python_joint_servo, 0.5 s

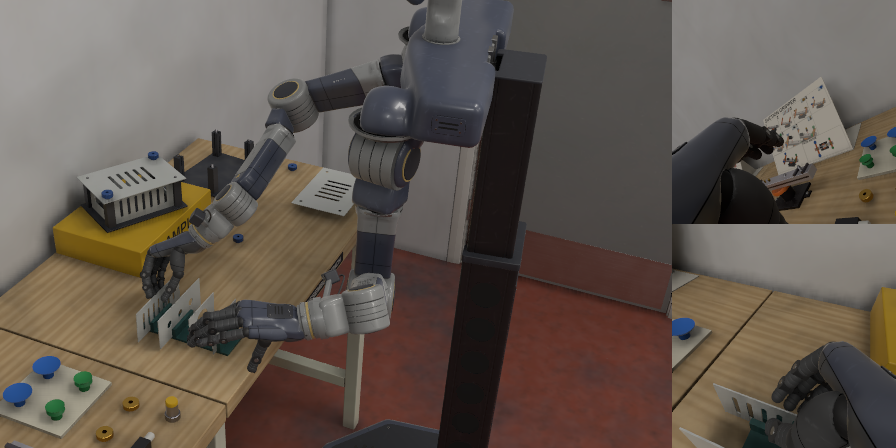R joints -15 67 -100 61 24 -47 124, 511 243 932, 5 55 -84, 100 -9 0, 15, tips 15 32 124, 21 62 126, 4 62 126, -12 62 122, -28 64 109. L joints 73 4 25 116 72 -87 -60, 262 519 1076, 61 21 -77, -72 -26 -64, 96, tips 15 12 123, 21 -106 124, 4 -106 125, -13 -107 122, -28 -104 102. Torso joints 681. Base. Camera -155 1536 2009, 20 -82 -54, -97 -25 4
right.servo_j([-0.258, 1.177, -1.738, 1.058, 0.423, -0.827, 2.161])
right.gripper.move(0.015)
right.move_thumb(0.015, 0.032, 0.124)
right.move_index(0.021, 0.062, 0.126)
right.move_middle(0.004, 0.062, 0.126)
right.move_ring(-0.012, 0.062, 0.122)
right.move_little(-0.028, 0.064, 0.109)
left.servo_j([1.280, 0.063, 0.437, 2.016, 1.255, -1.524, -1.039])
left.gripper.move(0.096)
left.move_thumb(0.015, 0.012, 0.123)
left.move_index(0.021, -0.106, 0.124)
left.move_middle(0.004, -0.106, 0.125)
left.move_ring(-0.013, -0.107, 0.122)
left.move_little(-0.028, -0.104, 0.102)
torso.move(0.681)
base.move(0.000, 0.000, 0.000)

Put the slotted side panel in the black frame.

right.servo_j([-0.258, 1.177, -1.738, 1.058, 0.421, -0.828, 2.162])
right.gripper.move(0.002)
right.move_thumb(0.015, 0.039, 0.124)
right.move_index(0.021, 0.054, 0.126)
right.move_middle(0.004, 0.054, 0.126)
right.move_ring(-0.012, 0.054, 0.122)
right.move_little(-0.028, 0.057, 0.109)
